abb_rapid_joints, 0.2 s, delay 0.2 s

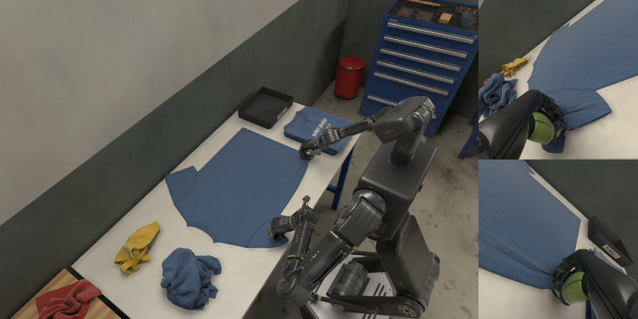R joints 38 59 -65 115 26 -60 61, 453 -244 14, 1 0 -100, 100 4 1, 0, tips 17 46 118, 20 60 123, 4 62 123, -12 62 122, -28 64 109. L joints 22 55 -65 137 4 -93 91, 328 217 14, 1 0 -100, -94 -35 -1, 0, tips 17 -47 118, 21 -61 124, 4 -62 123, -12 -62 122, -28 -64 109. Torso joints 437. Base. Camera -42 883 1294, 45 -52 -73, -80 -60 -6
T_ROB_R: MoveAbsJ [38.5,58.8,-64.8,114.8,26.2,-60.3,61.3], vmax, fine, tool0;
T_ROB_R: g_MoveTo 0.1;
T_ROB_R: Set_thumb [16.9,46.0,118.3];
T_ROB_R: Set_index [20.4,60.1,123.3];
T_ROB_R: Set_middle [4.4,62.2,123.1];
T_ROB_R: Set_ring [-12.1,62.3,121.7];
T_ROB_R: Set_little [-27.7,64.3,109.3];
T_ROB_L: MoveAbsJ [21.8,54.9,-64.6,136.7,3.9,-93.1,91.2], vmax, fine, tool0;
T_ROB_L: g_MoveTo 0.0;
T_ROB_L: Set_thumb [16.7,-47.1,118.2];
T_ROB_L: Set_index [20.6,-60.7,123.8];
T_ROB_L: Set_middle [3.9,-61.6,123.0];
T_ROB_L: Set_ring [-12.2,-62.3,121.6];
T_ROB_L: Set_little [-27.8,-64.4,109.0];
Set_torso [436.6];
Set_base [0.0,0.0,0.0];

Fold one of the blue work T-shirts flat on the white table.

T_ROB_R: MoveAbsJ [38.7,58.2,-64.9,113.5,27.0,-60.0,60.5], vmax, fine, tool0;
T_ROB_R: g_MoveTo 0.0;
T_ROB_R: Set_thumb [17.5,51.3,117.5];
T_ROB_R: Set_index [20.4,51.5,122.3];
T_ROB_R: Set_middle [4.4,58.1,123.1];
T_ROB_R: Set_ring [-12.1,58.0,121.7];
T_ROB_R: Set_little [-27.8,60.0,109.3];
T_ROB_L: MoveAbsJ [22.1,54.9,-64.3,135.6,4.7,-92.2,90.8], vmax, fine, tool0;
T_ROB_L: Set_thumb [16.6,-46.0,119.5];
T_ROB_L: Set_index [20.3,-55.5,122.7];
T_ROB_L: Set_middle [3.9,-58.4,123.4];
T_ROB_L: Set_ring [-12.2,-59.1,121.6];
T_ROB_L: Set_little [-27.9,-60.2,109.0];
Set_base [0.0,0.1,0.0];
